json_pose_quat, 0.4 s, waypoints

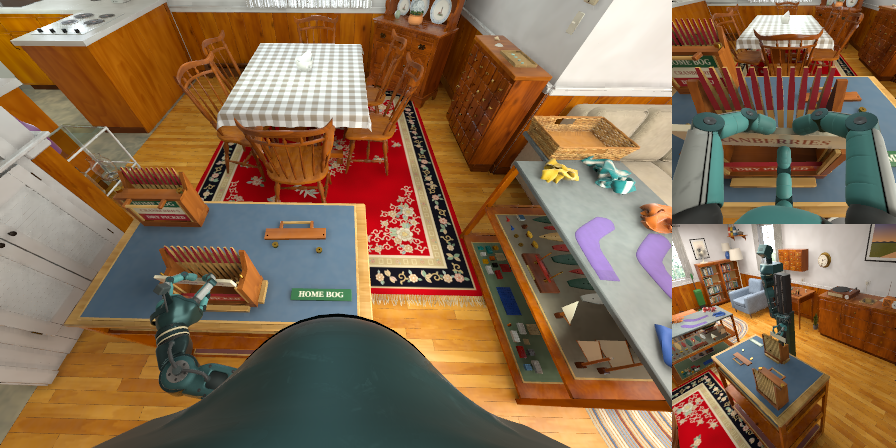R 364 372 1082, 94 -1 -35, -18 -86 -47, 35, tips 0 -19 135, 17 10 133, -33 19 143. Base. Camera 103 1 1693, 59 1 -81, 1 -100 0
{"arm": {"position": [0.364, 0.372, 1.082], "rotation": [0.146, -0.791, 0.218, -0.553], "gripper": 0.035, "thumb": [0.000, -0.019, 0.135], "index": [0.017, 0.010, 0.133], "middle": [-0.033, 0.019, 0.143]}, "base": [0.000, 0.000, 0.000]}

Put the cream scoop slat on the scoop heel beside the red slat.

{"arm": {"position": [0.370, 0.374, 1.072], "rotation": [0.151, -0.819, 0.208, -0.514], "gripper": 0.020, "thumb": [0.000, -0.017, 0.134], "index": [0.015, 0.008, 0.132], "middle": [-0.022, 0.013, 0.138]}, "base": [0.000, 0.000, 0.001]}
